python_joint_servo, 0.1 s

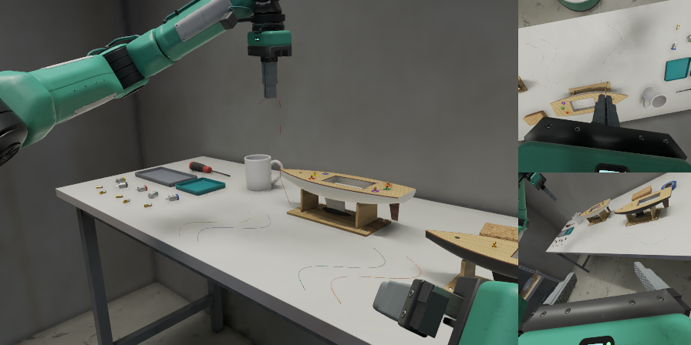R joints 44 21 -21 97 -88 87 -15, 608 -66 975, -2 90 -43, 89 -18 -42, 110. L joints 129 77 -104 93 95 -115 40, 489 576 1103, 0 9 -100, -42 90 8, 1. Torso joints 537. Camera 477 -300 1153, -2 97 -25, 100 1 -4
right.servo_j([0.775, 0.371, -0.366, 1.700, -1.528, 1.517, -0.266])
right.gripper.move(0.110)
left.servo_j([2.248, 1.347, -1.808, 1.625, 1.654, -2.009, 0.694])
left.gripper.move(0.001)
torso.move(0.537)

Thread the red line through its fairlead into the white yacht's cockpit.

right.servo_j([0.774, 0.372, -0.366, 1.699, -1.527, 1.517, -0.268])
left.servo_j([2.283, 1.248, -1.856, 1.550, 1.588, -1.992, 0.362])
left.gripper.move(0.005)
